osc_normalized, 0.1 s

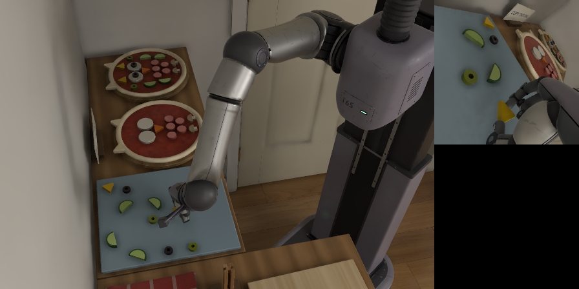R 518 -172 33, 1 0 -100, -30 -95 0, 11, tips 14 23 90, 15 55 91, 5 38 53, -8 35 47. Base. Camera 929 390 987, -48 -50 -72, -73 68 1

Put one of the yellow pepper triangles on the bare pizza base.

[-0.018, -0.075, 0.038, 0.000, 0.000, 0.014, 1.00, 0.000, 0.000, 0.000, 0.000, 0.000, 0.000, 0.000, 0.000, 0.000, -0.006, 0.006, -0.005, 0.000, 0.000, 0.000]
